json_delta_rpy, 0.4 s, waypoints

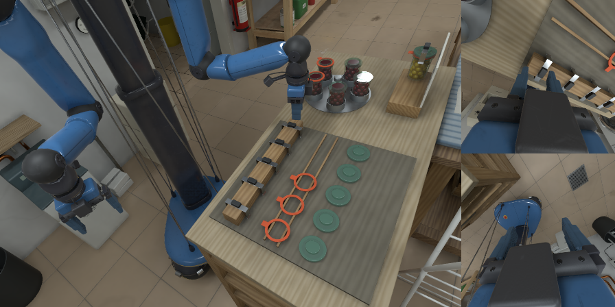R 315 -288 135, 0 0 -100, 0 -100 0, 94. L 313 397 105, -1 0 -100, 68 -74 -1, 40. Base. Camera 871 -75 719, -65 23 -73, 51 84 -19

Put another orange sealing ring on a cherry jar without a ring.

{"right": {"position": {"x": 0.3, "y": -0.1, "z": -0.1}}, "left": {"position": {"x": 102.4, "y": -107.1, "z": -28.2}, "rotation": {"roll": -0.5, "pitch": -0.4, "yaw": -13.2}}, "base": {"forward": 0.0, "left": 0.1, "turn_left": 0.0}}
